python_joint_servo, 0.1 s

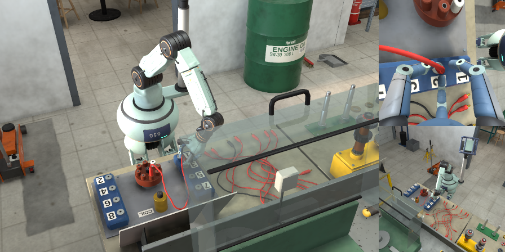R joints -15 33 105 -25 58 -114, 394 28 102, -25 -40 -88, -84 54 -1, 33, tips 0 -24 146, 21 12 147, -22 12 147. Torso joints 282. Base. Camera 1617 -423 1280, -74 29 -60, 38 92 -3
arm.servo_j([-0.265, 0.580, 1.840, -0.430, 1.017, -1.998])
arm.gripper.move(0.033)
arm.move_thumb(0.000, -0.024, 0.146)
arm.move_index(0.021, 0.012, 0.147)
arm.move_middle(-0.022, 0.012, 0.147)
torso.move(0.282)
base.move(0.000, 0.000, 0.000)

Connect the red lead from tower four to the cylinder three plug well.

arm.servo_j([-0.210, 0.514, 1.913, -0.342, 0.881, -2.025])
arm.gripper.move(0.032)
arm.move_index(0.022, 0.013, 0.146)
arm.move_middle(-0.021, 0.012, 0.146)
